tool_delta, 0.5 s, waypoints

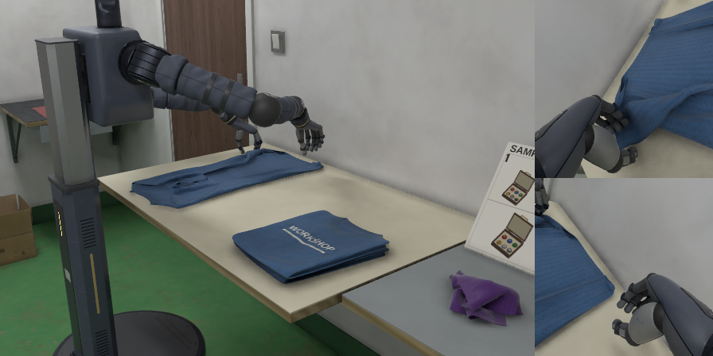R 128 580 2010, 7 99 12, 49 -14 86, 18, tips 15 30 124, 21 63 125, 4 63 125, -13 64 122, -27 65 109. L -87 673 2331, 5 100 1, -100 5 -4, 34, tips 15 -22 124, 21 -71 126, 4 -71 125, -13 -72 122, -28 -73 109. Base. Camera 1489, -1 32 95, 100 2 0

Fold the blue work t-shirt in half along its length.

R500501501500500501501t500500500i500500500m500501500r500500500l499500500 L499500501499501499499t500500500i500500500m499499501r500500500l500500500 B500500500
